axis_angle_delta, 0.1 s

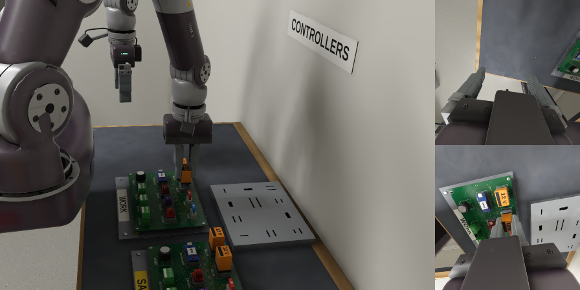R 342 66 64, -1 -1 -100, 100 -8 -1, 20. L 245 357 146, 0 0 -100, 0 -100 0, 94. Base. Camera 126 -764 540, 29 85 -43, 95 -29 7

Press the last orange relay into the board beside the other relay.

right position: 0.0 0.0 -0.2; rotation: 0.60 -0.79 -0.10 0.1; gripper: 0.0
left position: 0.0 0.0 0.0; rotation: 0.78 -0.62 -0.01 0.1
base: 0.0 0.0 0.0
